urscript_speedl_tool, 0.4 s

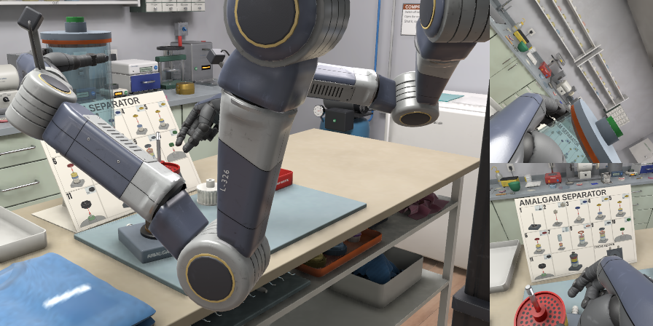R -126 286 1134, -59 77 -25, -39 0 92, 23, tips 15 20 124, 15 73 125, 6 43 74, -10 40 66, -21 39 59. L -281 89 931, 38 -12 92, 92 0 -39, 94, tips 14 7 124, 20 -101 125, 4 -102 126, -13 -102 122, -28 -103 103. Base. Camera 515, 0 28 96, 100 0 0

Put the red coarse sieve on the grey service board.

speedl(in_tool([0.045, 0.001, 0.042, 0.01, 0.02, 0.00]), a=5) # right
rq_move(190) # right
set_thumb([0.000, -0.008, 0.002]) # right
set_index([0.000, 0.013, 0.002]) # right
set_middle([0.000, 0.000, 0.000]) # right
set_ring([0.000, 0.000, 0.000]) # right
set_little([0.000, 0.000, 0.000]) # right
speedl(in_tool([-0.001, -0.002, -0.001, 0.00, 0.00, 0.00]), a=5) # left
rq_move(44) # left
set_thumb([0.000, 0.000, 0.000]) # left
set_index([0.000, 0.000, 0.000]) # left
set_middle([0.000, 0.000, 0.000]) # left
set_ring([0.000, 0.000, 0.000]) # left
set_little([0.000, 0.000, 0.000]) # left
set_base([0.000, 0.000, 0.000])
